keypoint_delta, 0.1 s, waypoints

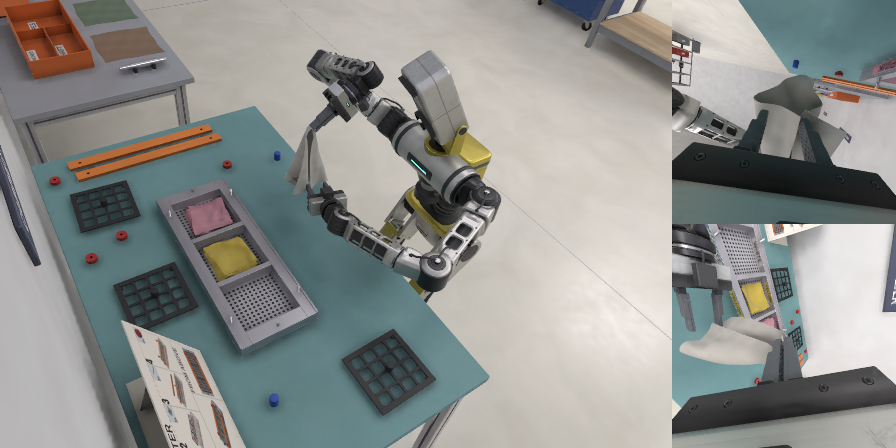R 26 886 1205, -69 58 -44, -48 -82 -31, 2. L 46 1097 1177, -31 24 92, -95 0 -32, 44. Base. Camera 1267, 7 73 68, 100 -9 0

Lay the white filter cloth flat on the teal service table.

R500501500498495498503503501 L495502513499500500499500500 B500500500
